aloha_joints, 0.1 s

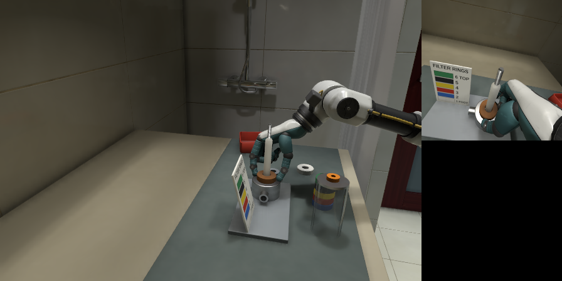R joints 18 14 89 15 -63 37, 575 -297 74, 20 38 -90, 88 -47 0, 27, tips 15 17 125, 15 75 125, 6 44 74, -9 40 65, -21 39 59. Torso joints 448. Base. Camera 718 346 410, -2 -93 -37, -100 2 -1
[0.314, 0.243, 1.560, 0.266, -1.107, 0.642, 0.29, 0.015, 0.017, 0.125, 0.015, 0.075, 0.125, 0.006, 0.044, 0.074, -0.009, 0.040, 0.065, -0.021, 0.039, 0.059, 0.448, 0.000, 0.000, 0.000]

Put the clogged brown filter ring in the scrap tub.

[0.314, 0.243, 1.560, 0.266, -1.107, 0.642, 0.21, 0.016, 0.023, 0.124, 0.016, 0.068, 0.124, 0.006, 0.044, 0.073, -0.009, 0.041, 0.065, -0.021, 0.039, 0.059, 0.448, 0.000, 0.000, 0.000]
